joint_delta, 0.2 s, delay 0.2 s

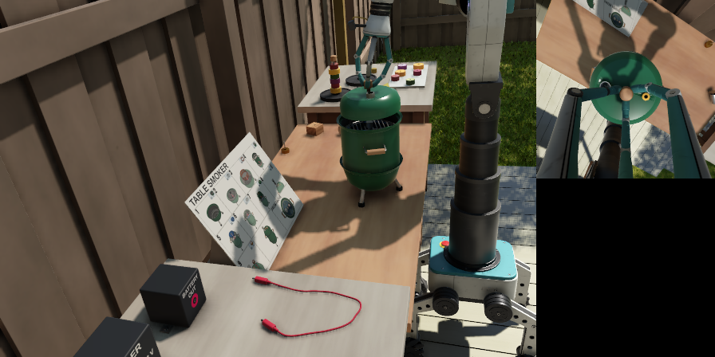R joints 102 15 -84 117 -88 88 13, 340 104 1113, 18 12 -98, 1 -99 -12, 20, tips 0 -15 198, 14 9 198, -15 9 199. Torso joints 420. Base. Camera 124 1516 1578, 35 -81 -47, -94 -32 -14

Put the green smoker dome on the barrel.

R492491480518460490518505t500524491i467478482m535479481 B500500500
